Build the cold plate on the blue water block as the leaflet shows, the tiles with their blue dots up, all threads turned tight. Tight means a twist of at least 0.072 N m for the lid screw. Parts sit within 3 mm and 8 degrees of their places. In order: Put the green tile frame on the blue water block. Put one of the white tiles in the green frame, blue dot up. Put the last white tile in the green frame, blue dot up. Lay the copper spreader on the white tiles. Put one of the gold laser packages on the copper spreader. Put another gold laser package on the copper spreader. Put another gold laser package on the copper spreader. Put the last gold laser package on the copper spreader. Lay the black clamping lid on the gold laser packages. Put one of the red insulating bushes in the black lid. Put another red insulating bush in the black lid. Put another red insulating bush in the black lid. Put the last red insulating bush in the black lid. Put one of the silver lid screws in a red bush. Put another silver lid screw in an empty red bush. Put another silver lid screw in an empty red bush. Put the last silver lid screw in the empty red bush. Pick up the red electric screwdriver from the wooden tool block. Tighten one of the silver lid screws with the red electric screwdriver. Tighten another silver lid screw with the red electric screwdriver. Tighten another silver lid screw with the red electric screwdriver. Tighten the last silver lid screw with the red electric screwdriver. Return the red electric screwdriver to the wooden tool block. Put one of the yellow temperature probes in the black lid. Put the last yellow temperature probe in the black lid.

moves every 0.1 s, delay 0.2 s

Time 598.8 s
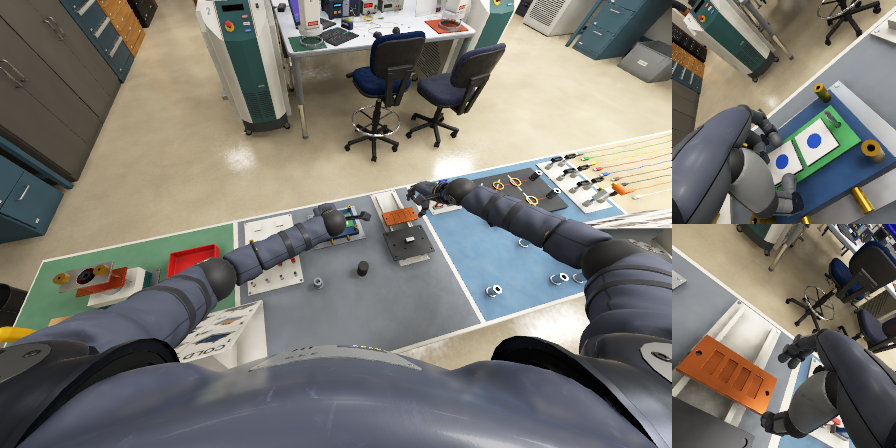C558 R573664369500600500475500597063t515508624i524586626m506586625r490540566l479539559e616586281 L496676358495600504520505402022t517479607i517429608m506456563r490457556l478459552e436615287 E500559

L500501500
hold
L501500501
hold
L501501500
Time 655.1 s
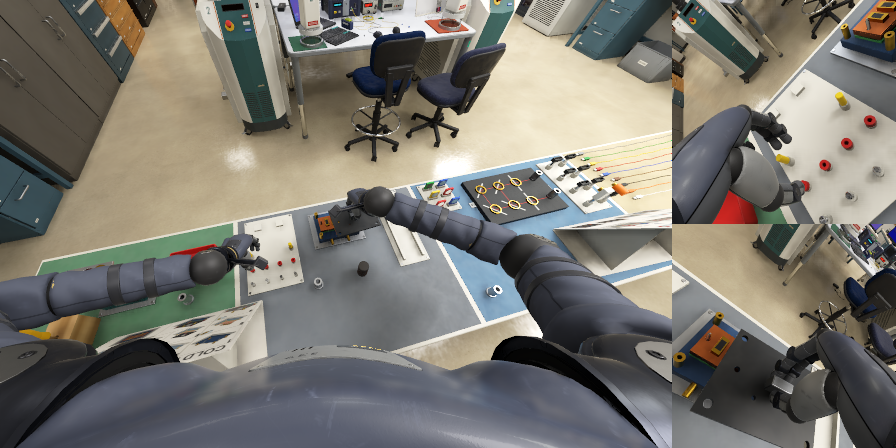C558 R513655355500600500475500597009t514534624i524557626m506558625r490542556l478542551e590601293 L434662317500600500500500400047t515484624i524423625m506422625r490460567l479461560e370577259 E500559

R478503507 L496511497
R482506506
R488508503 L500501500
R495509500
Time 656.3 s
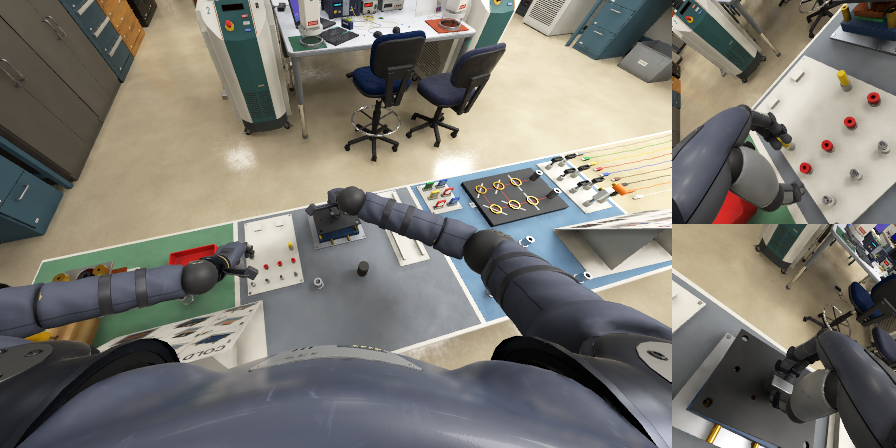C558 R501660359500600501476499597009t515534624i524557626m506558625r490543556l478542551e578604296 L431666315500600500499500400047t515484624i524423625m506422625r490460567l479461560e369577257 E500559

R500501500501504501500
R500500500
hold
hold
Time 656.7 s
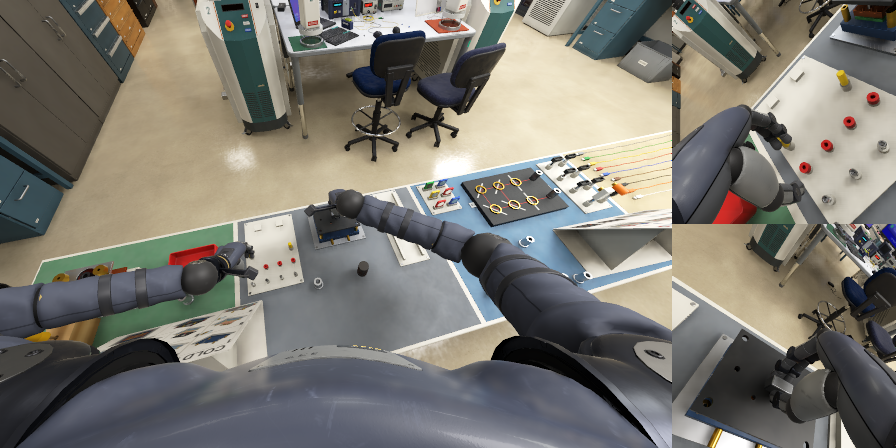C558 R501661359498600502481498598009t515534624i524557626m506558625r490543556l478542551e578605295 L431666315500600500499500400047t515484624i524423625m506422625r490460567l479461560e369577257 E500559

R501499500500499501500 Lt500496500i500504500m500504500
R501500501 Lt500488500i500512500m500512500
R500501500 Lt500488500i500512500m500512500
R500503500500499500500 Lt500498500i500501500m500501500
R500504500 Lt501492499i500504499m500503499r500500498l500500499
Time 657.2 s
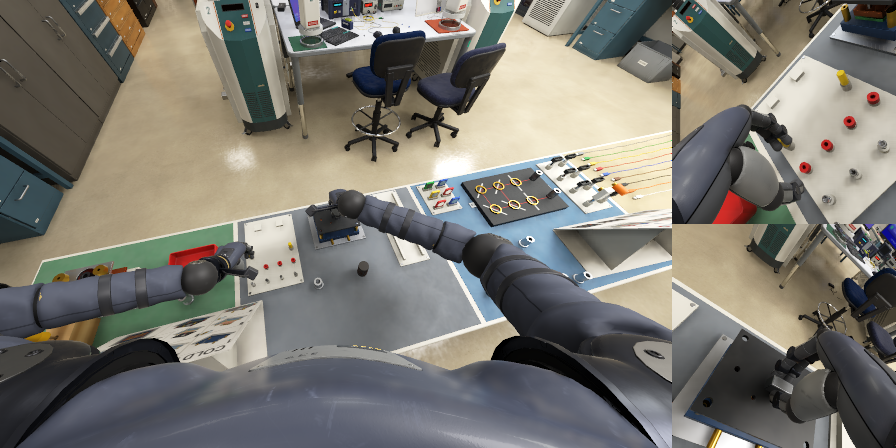C558 R501661359498600502480497598009t515534624i524557626m506558625r490543556l478542551e578606295 L431666315500600500499500400034t515478624i524429626m506429625r490460567l479461560e369577257 E500559

R500505499 Lt500499500i500501500m500501500r500500499l499500500
R500505499e500499501 Lt500493499i500507499m500506499r500500499l500500499
R500504500 Lt499500500i500502500m500502500r500500501l500500501
R500502501i497488495 Lt500496499i500502499m500502499r499500500l501500500
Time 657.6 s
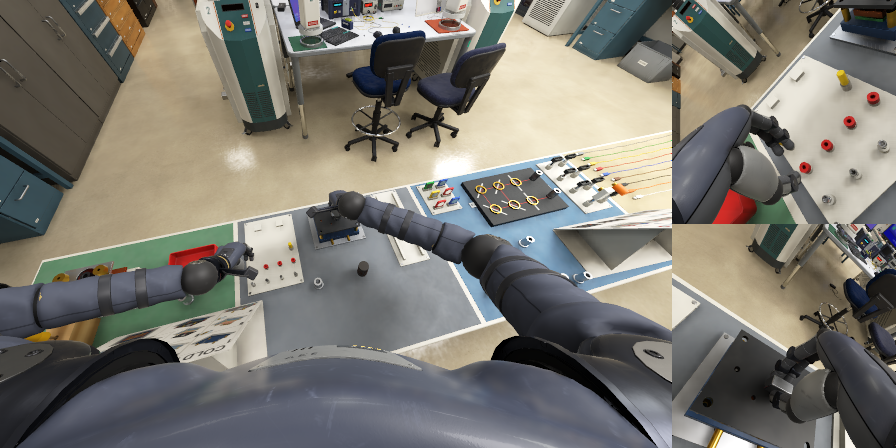C558 R501663359498600502479498598009t515534624i524557626m506558625r490543556l478542551e578606294 L431666315500600500499500400023t515472624i524434625m506433625r490460565l478461559e369577257 E500559

R500502500 Lt501489497i499504499m500504498r500499498l500499498
Lt500499500i500500501m500501500r500499500l501500500
Lt500496499i500502500m500502500r500500499l500500499
Lt499507502i501497501m500497502r500500502l500500501
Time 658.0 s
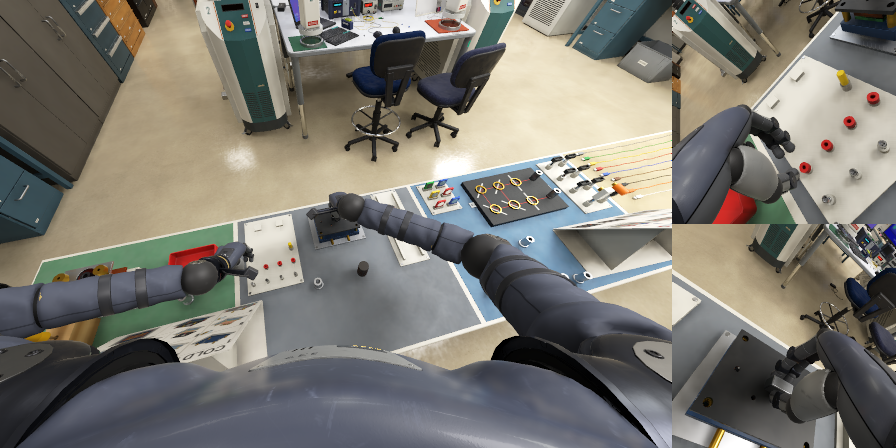C558 R501665359498600502479497598009t515534624i524557626m506558625r490543556l478542551e578606294 L431666315500600500499500400012t516465622i523438624m506437624r490460565l479461558e369577257 E500559

Ll500500501
R500500500t503516495i498491497m500494497 Lr500500501
Rt501505499i499497499m500498499 Li500499500
R500499500t500499500i500501500m500501500
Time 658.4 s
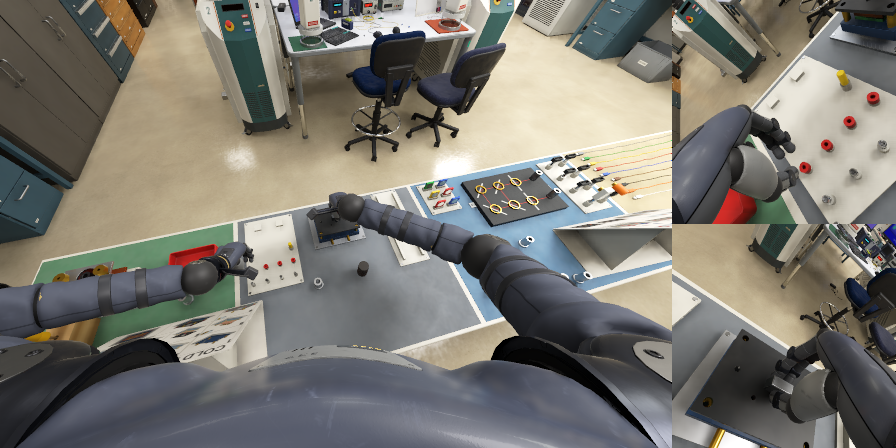C558 R501665359498600502479497598009t515534624i524557626m506558625r490543556l478542551e578606294 L431666315500600500499500400019t515470624i524436625m506435625r490460566l479461559e369577257 E500559

Rt500498500i500502500m500502500
R500498500t500497500i500503500m500503500
Rt500496500i500504500m500504500
R500498499t501494500i500508500m500506500r500498503l500499504
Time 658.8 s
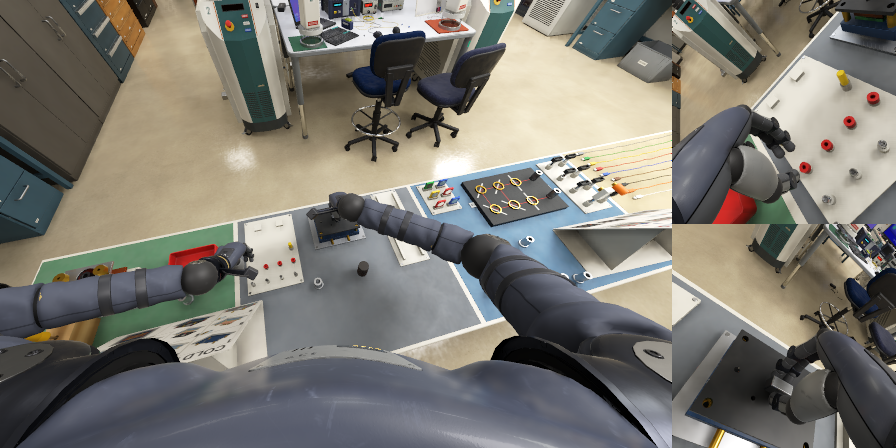C558 R501664359498600502479497598014t514531625i524559626m506560625r490543556l478542551e578606295 L431666315500600500499500400021t515471624i524436625m506435625r490460566l479461560e369577257 E500559

R500493499t501497500m500505500r500498506l500499503
R501487500r500499505l501498506
R501482500t500501500r500500503l500500503
R500481500r500500502l500500503
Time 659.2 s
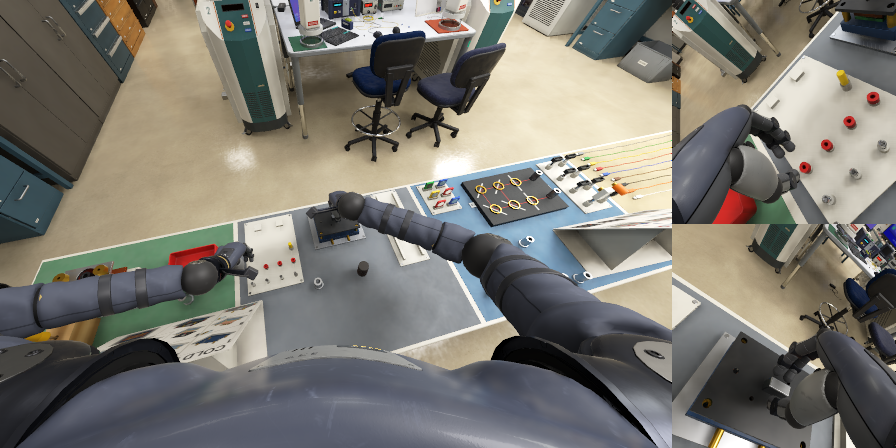C558 R501661359497600502479497598025t515526625i524566626m506566625r490541561l478540554e578605295 L431666315500600500499500400021t515471624i524436625m506435625r490460566l479461560e369577257 E500559

R500488500r500500502l500500502
R500496500r500500502
Rr500500502
Rr500500502l501500501
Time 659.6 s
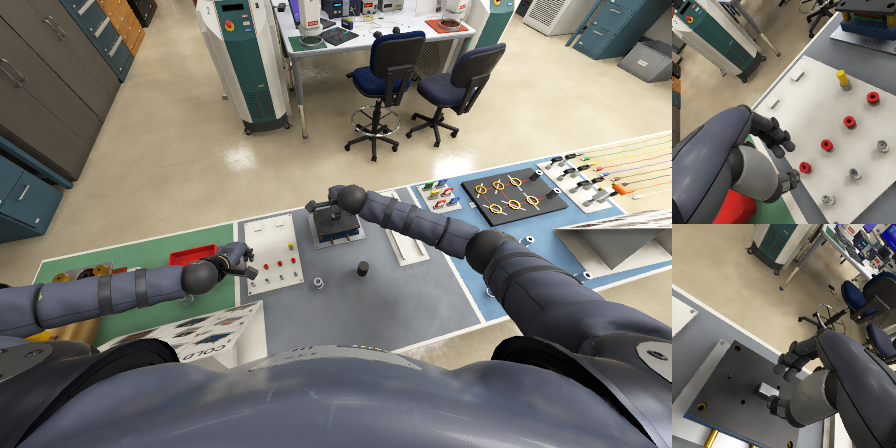C558 R501656359498600502479497598024t515527625i524567626m506566625r490541564l478540558e579604296 L431666315500600500499500400021t515471624i524436625m506435625r490460566l479461560e369577257 E500559

L500501500
Rr500499501 L500506500
Rr500499501l500499501 L500512500
L500515500
L500515500
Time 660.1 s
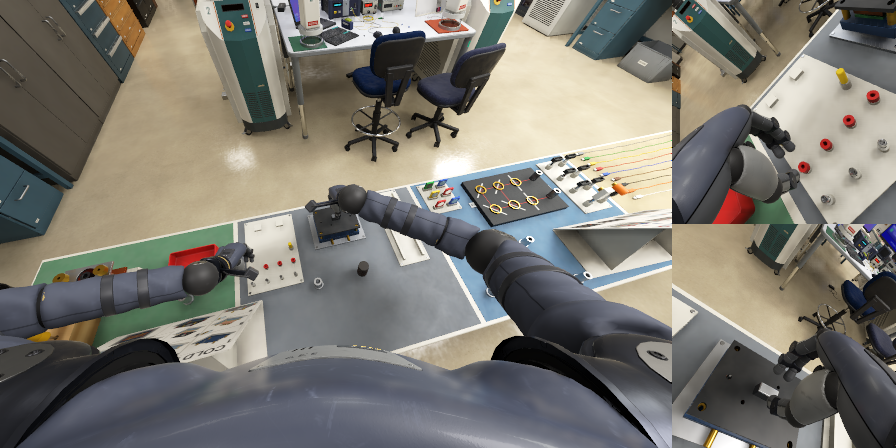C558 R501656359498600502479497598024t515527625i524567626m506566625r490540566l479540559e579604296 L431669315500600500499500400021t515471624i524436625m506435625r490460566l479461560e370579258 E500559

L500514500
L501512499
L500510499
L500507500e502502503
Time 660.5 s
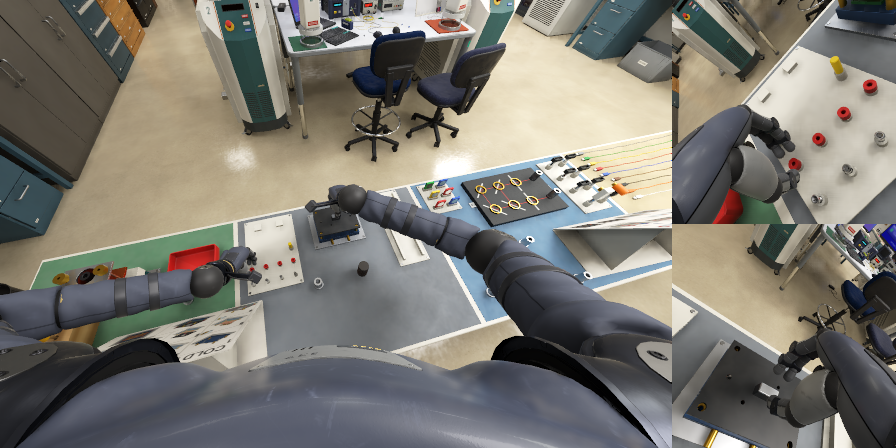C558 R501656359498600502479497598024t515527625i524567626m506566625r490540566l478539560e579604296 L431675315500600500499500400021t515471624i524436625m506435625r490460566l479461560e371582258 E500559

L500504500e501500503
hold
hold
hold
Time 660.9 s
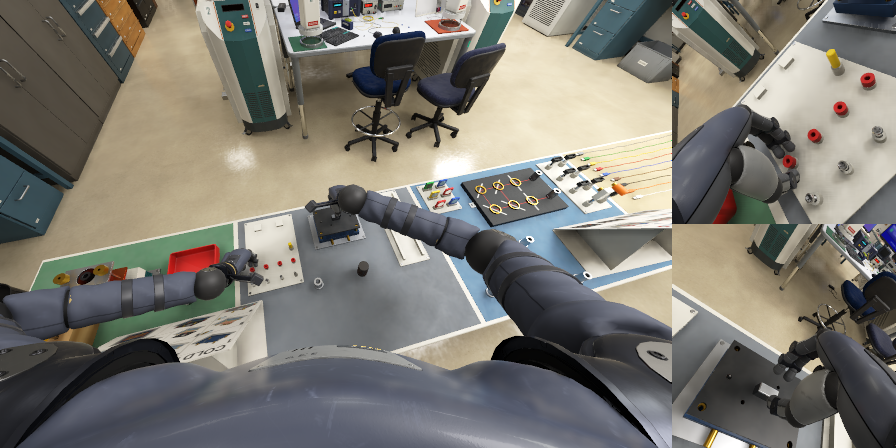C558 R501656359498600502479497598024t515527625i524567626m506566625r490540566l478539560e579604296 L431678315500600500499500400020t515471624i524436625m506435625r490460566l479461560e372583259 E500559

hold
Lt500495500i500505500m500505500
hold
Li500505500m500505500
Lt500496500i500505500m500505500
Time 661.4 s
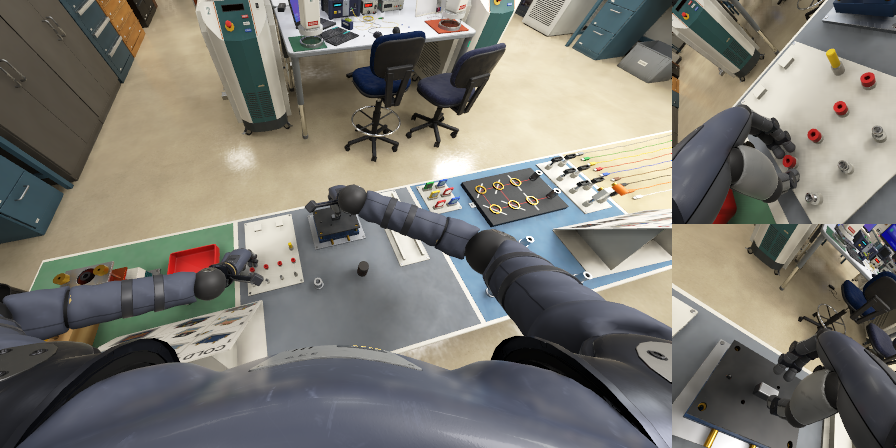C558 R501656359498600502479497598024t515527625i524567626m506566625r490540566l478539560e579604296 L431678315500600500499500400014t515468624i524439625m506439625r490460566l479461560e372583259 E500559

Lt500497500i500505500m500505500
Lt500496500i500505500m500505500
Lt500499499i499501499m500501499
Lt501494498i499502499m500502498r500500499l500500499
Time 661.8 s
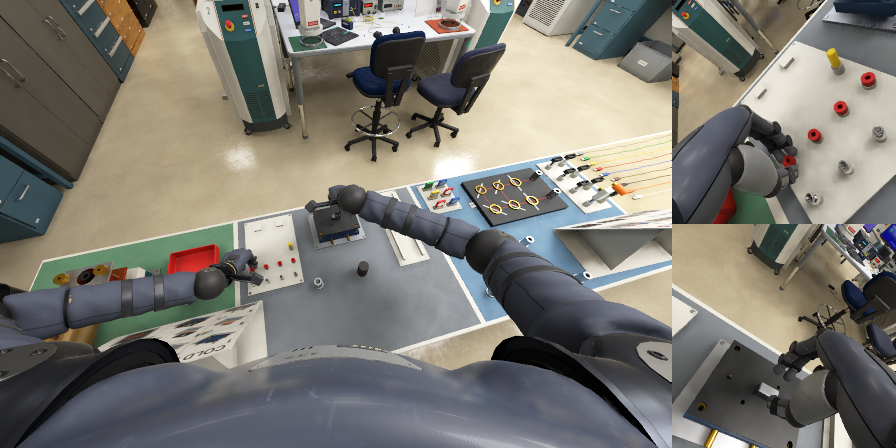C558 R501656359498600502479497598024t515527625i524567626m506566625r490540566l478539560e579604296 L431678315500600500499500400008t515466625i524443626m506443626r490460566l479461560e372583259 E500559

Lt501489496i499503498m500504497r500500497l500500497
Ll501500497
R500495500 L500496500i499505498r500500497
R500487500 L500490500r500500497l501499497
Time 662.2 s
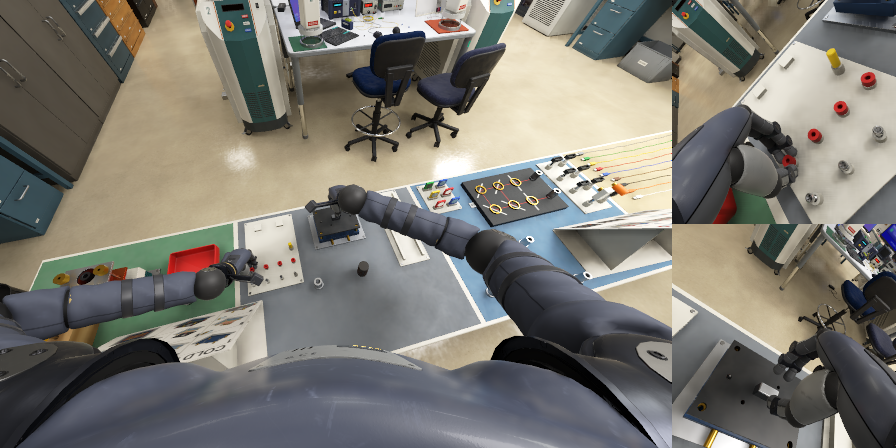C558 R501656359498600502479497598024t515527625i524567626m506566625r490540566l478539560e579604296 L431678315500600500499500400006t515464624i524443625m506443625r490460564l479461557e372583259 E500559

R503478500 L500479500t501492498
R507471500e510488507 L500466500500501500500r500500497
R517471501 L506457505499502500500r500500497l500500498
R531477502499499500500 L516457512498503500500
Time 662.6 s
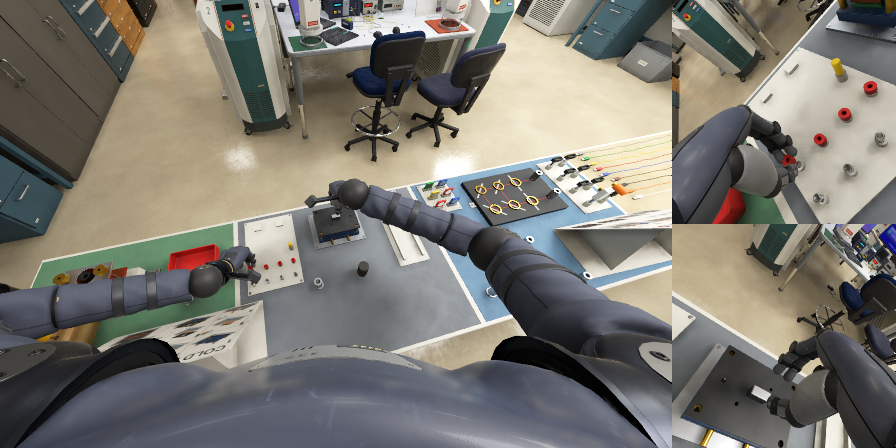C558 R502648359498600502479497598024t515527625i524567626m506566625r490540566l478539560e582601298 L431668315500600500498500400006t515464624i524443625m506443625r490460561l479460555e369578257 E500559

R543486503 L527467519498503500500r500499497l500500498
R551494504 L538483526498503500500e516514533
R553499504499499499500 L543494531497504500500
R553501504e537484483 L543498532497504501500t500491497r499499499l500499499
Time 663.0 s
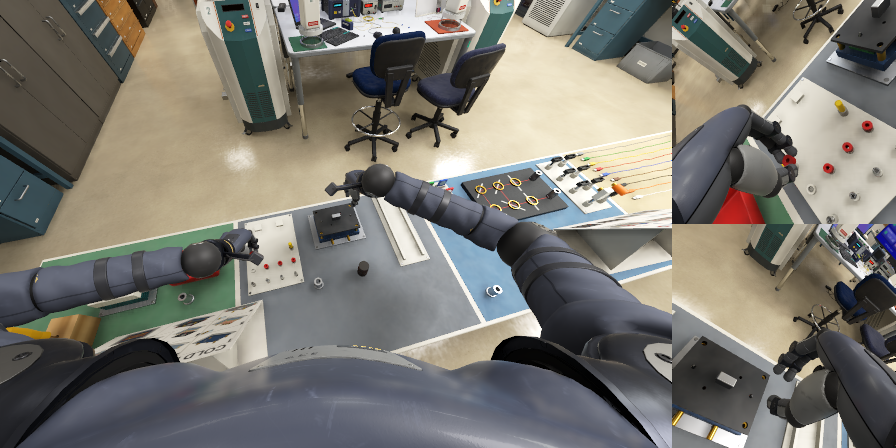C558 R520640361498600502478498598024t515527625i524567626m506566625r490540566l478539560e596595295 L442655323500600498494498400006t515464624i524443625m506443625r490459557l479460552e372578266 E500559

R553501504 L543499532498504501500
R553500503 L543500531498504500500
R552499503500499499500 L544500531498504500500r500499499l500499499
R553499504 L544499531498504500500e538508536
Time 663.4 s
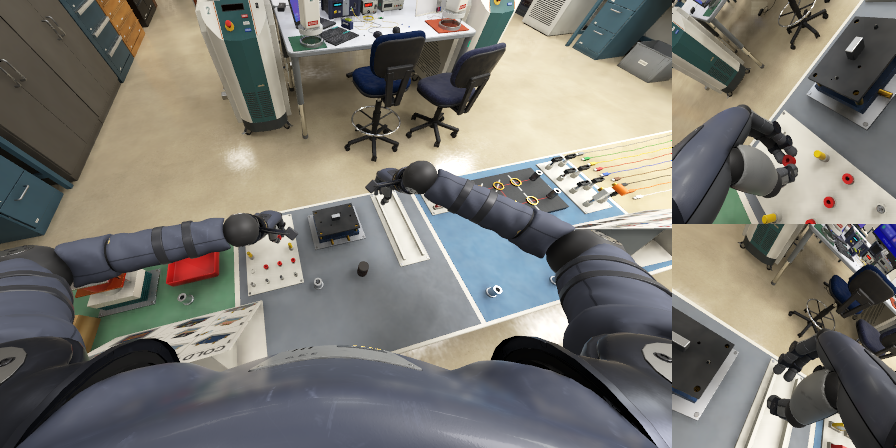C558 R543641362499600501477499597024t515527625i524567626m506566625r490540566l478539560e612589286 L461654336499600493488493401006t515464624i524443625m506443625r490458557l478459552e386586283 E500559

R552500504499499500500 L543499531498504500500e540505534
R550501504499499500500 L543499531498504500500e541504530
R546500504 L543500531499504500500e543502528
R541500503 L542499531499503500500
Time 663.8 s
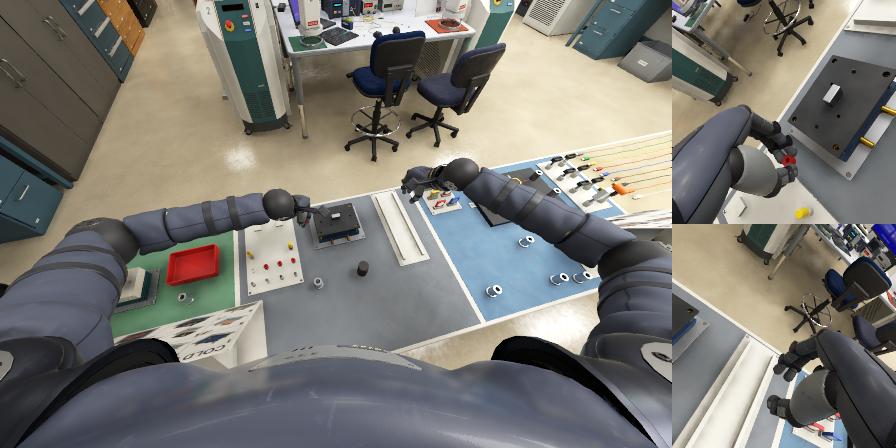C558 R565641363499600500476500597024t515527625i524567626m506566625r490540566l478539560e622581277 L480654350498599489482489402006t515464624i524443625m506443625r490458556l478458551e403589297 E500559

R535502502 L540499529498503500500
R529505501 L538499527499503500500
R521508501 L535500525499503500500
R512512501500500499500 L531500523499502500500
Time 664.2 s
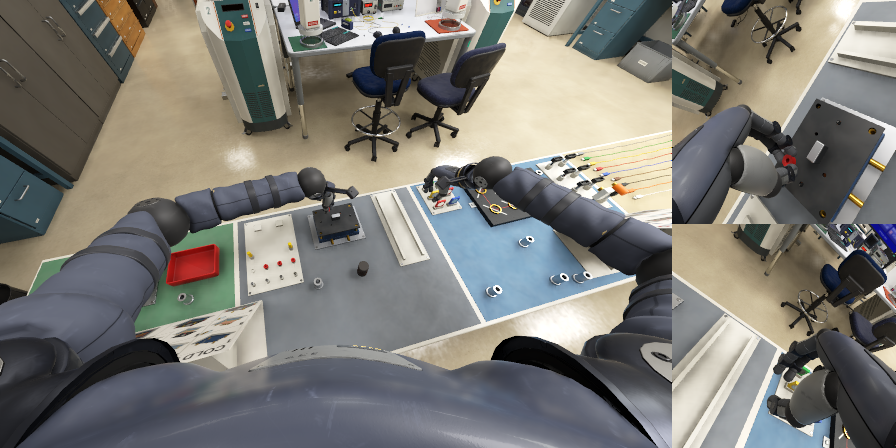C558 R581642364499600500475500597024t515527625i524567626m506566625r490540566l478539560e626577272 L498654363497599486477486404006t515464624i524443625m506443625r490458556l478458551e423589307 E500559

R504511500 L527503519500502500500
L523507517500502500500
L517510513
L511514508
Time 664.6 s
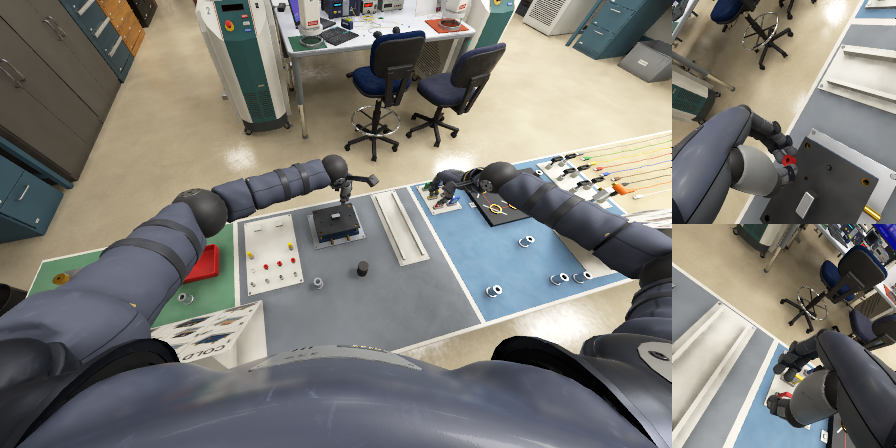C558 R585646365500600500475500597024t515527625i524567626m506566625r490540566l478539560e626578272 L510656371496599485474484405006t515464624i524443625m506443625r490458556l478458551e440588311 E500559

L506515504
L502513501
L500509500
hold
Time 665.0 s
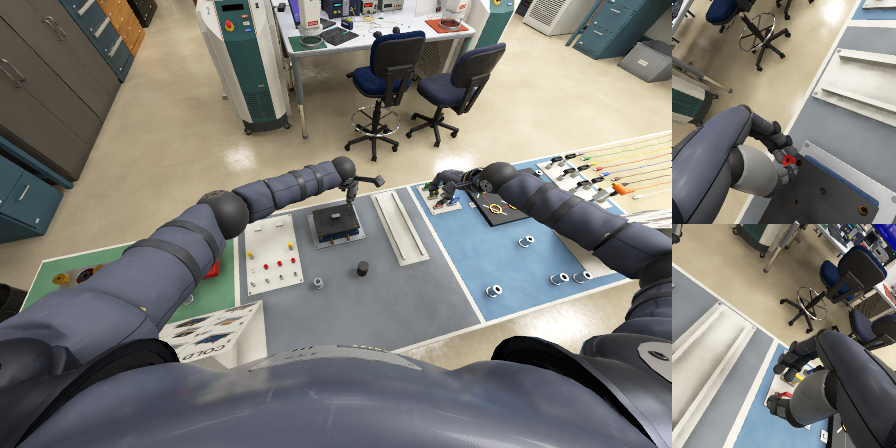C558 R585646365500600500475500597024t515527625i524567626m506566625r490540566l478539560e626578272 L514662374496599485474484405006t515464624i524443625m506443625r490458556l478458551e447590310 E500559

R500500500 L499501500
hold
hold
L500503499
L499506498
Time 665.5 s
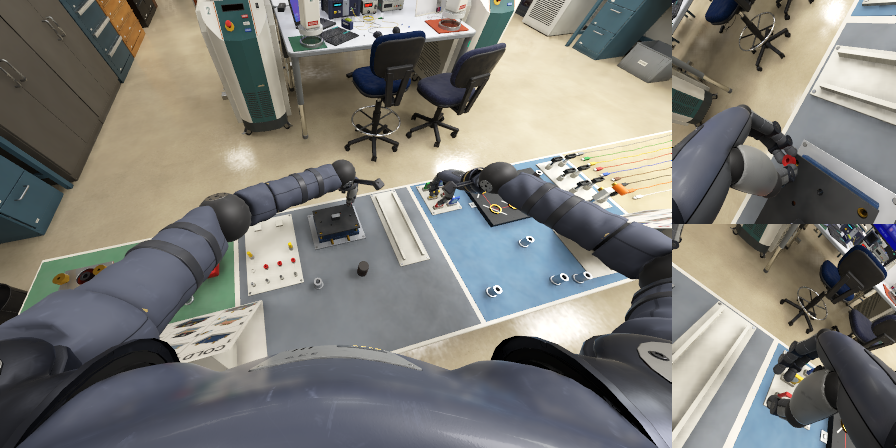C558 R585646365500600500475500597024t515527625i524567626m506566625r490540566l478539560e626578272 L514663374496599485474484405006t515464624i524443625m506443625r490458556l478458551e447591309 E500559

L499505498
L500503500
L500502501
L501501501
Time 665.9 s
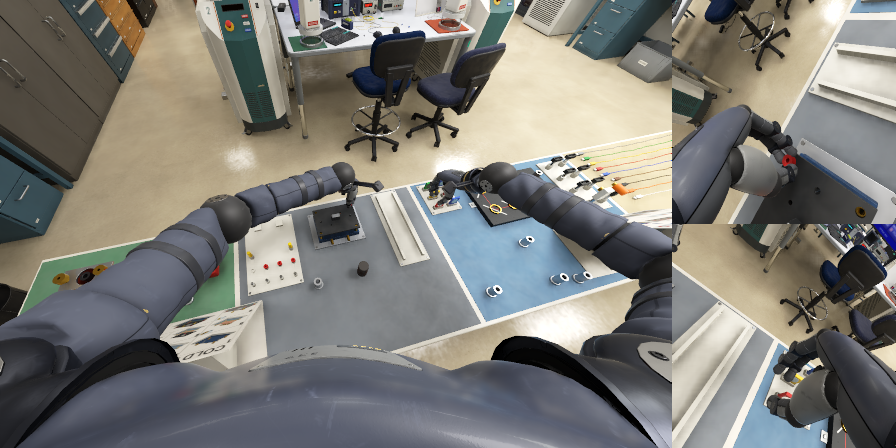C558 R585646365500600500475500597024t515527625i524567626m506566625r490540566l478539560e626578272 L514665373496599485474485405006t515464624i524443625m506443625r490458556l478458551e448592309 E500559

L500501501502500499500
L500501501504500499500e494499500
L499501499507500498500
L498501497511500496500
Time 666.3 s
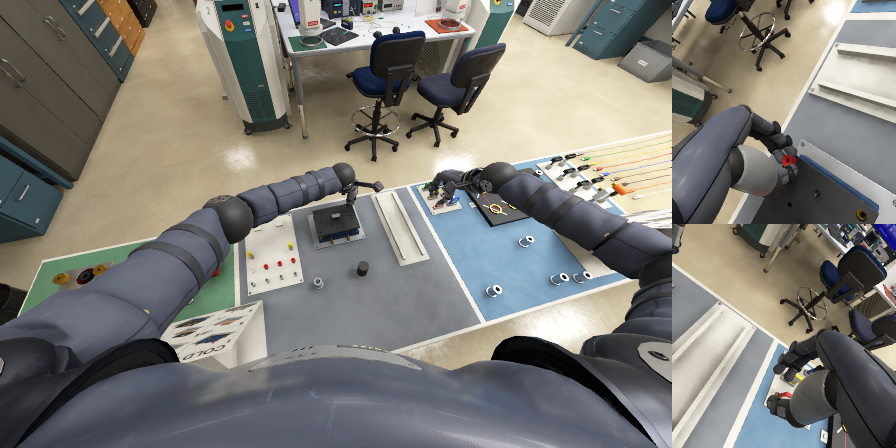C558 R585646365500600500475500597024t515527625i524567626m506566625r490540566l478539560e626578272 L514665374497599487474487404006t515464624i524443625m506443625r490458556l478458551e447592309 E500559

L499501496511500496500
L499501496509500497500
L500501498505500498500
hold
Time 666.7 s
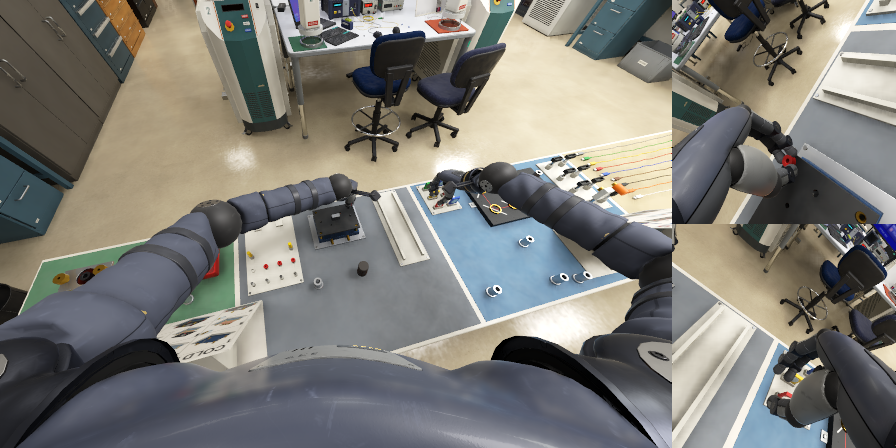C558 R585646365500600500475500597024t515527625i524567626m506566625r490540566l478539560e626578272 L514665373501600501473502404006t515464624i524444625m506443625r490458556l478458551e440595307 E500559

hold
hold
Lt501496499i500502500m500502499
L499500500t501500500i500499500m500501500
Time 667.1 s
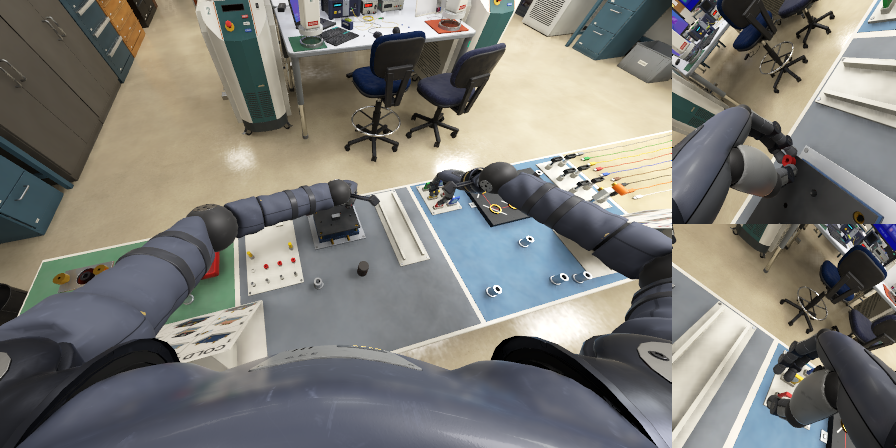C558 R585646365500600500475500597024t515527625i524567626m506566625r490540566l478539560e626578272 L514665373503600504473505404006t514464624i524443625m506443625r490458556l478458551e440595307 E500559

Lt500502500i500499500m500499500
L500498500t500503500i500498500m500497500
L500493500t499504500i500497500m500496500
L498486499t500505500i500494500m500494500r500501502l500501501
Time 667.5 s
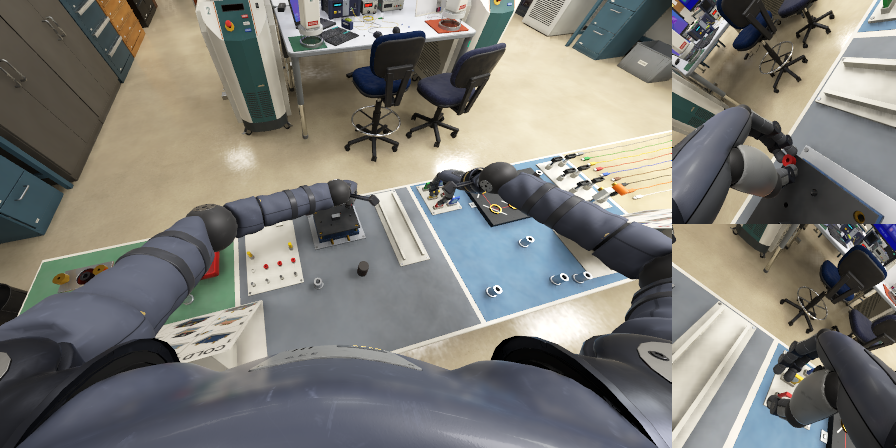C558 R585646365500600500475500597024t515527625i524567626m506566625r490540566l478539560e626578272 L514665373503600504473505404009t515465624i524442625m507441625r490458556l478458551e439595306 E500559

L491479493r500503503l501503503
L482476486500499500500r500502506l500501504
L470483478500497500500l500501503e461495495
L462493471499497500500l500499504
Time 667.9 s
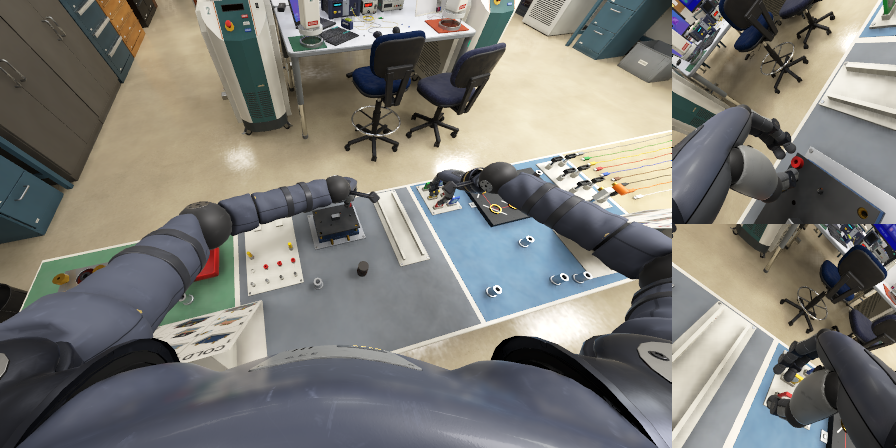C558 R585646365500600500475500597024t515527625i524567626m506566625r490540566l478539560e626578272 L511658371503600504474505404020t514470624i524436625m507436625r490460558l478460553e431593307 E500559

L459499468499497500500r500500502l501501505
L459501468499496500500r500500502
L459501468498495501500r500500502e460498480
L459501468498495501500r500500502e461495479
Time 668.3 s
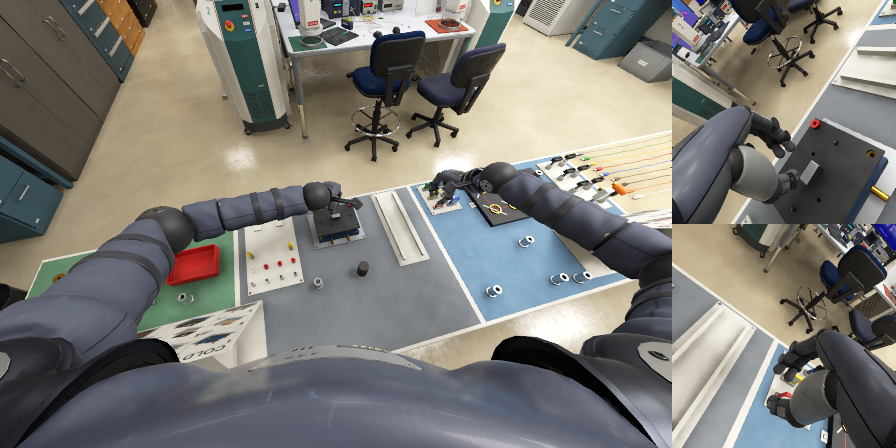C558 R585646365500600500475500597024t515527625i524567626m506566625r490540566l478539560e626578272 L495655359503600504478505402021t514471624i524436625m507435625r490460563l479460558e412594300 E500559

L460501468499496501500t501500501r500500502e462495476
L459501467498496501500e463494474
L459500468498495500500e465492473
L459501469499495500500e466490471
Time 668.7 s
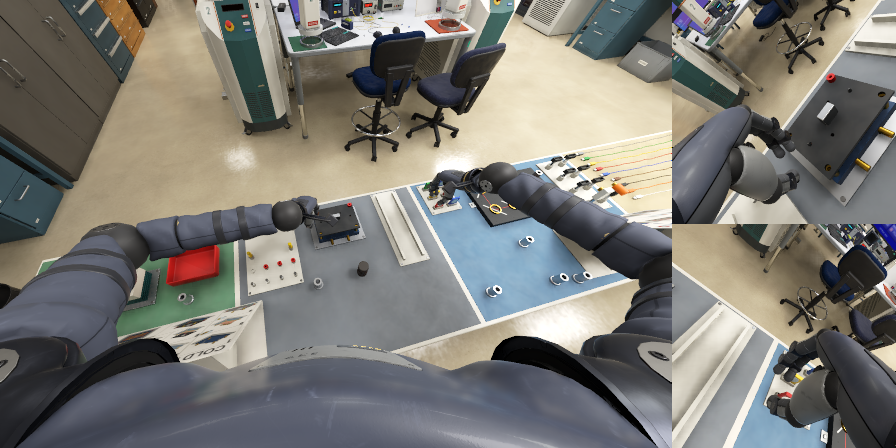C558 R585646365500600500475500597024t515527625i524567626m506566625r490540566l478539560e626578272 L477655345501600503485503401021t515471624i524436625m507435625r490460565l479461559e395592289 E500559

L460501469499496501500
L460500469499496501500
L462502470499496500500
L465505472499497500500
